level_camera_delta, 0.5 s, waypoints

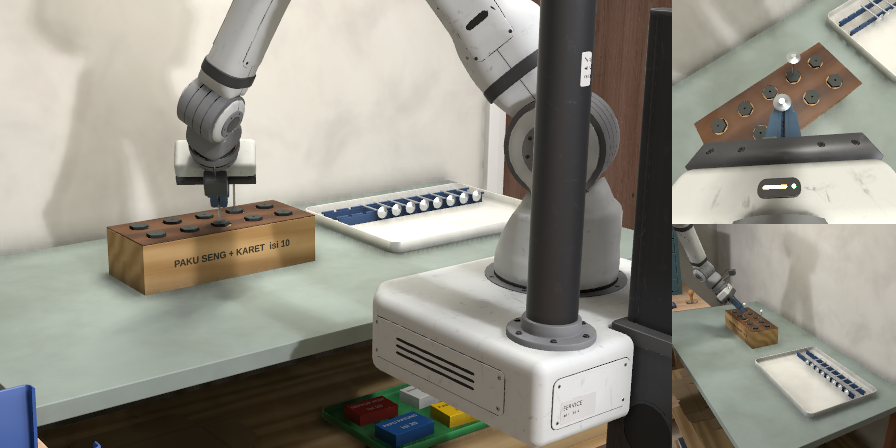R -171 390 1598, -4 70 71, 100 0 6, 2. Base. Camera 506, 0 26 97, 100 0 0

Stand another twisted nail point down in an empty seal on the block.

R503500502500500500498 B500500500
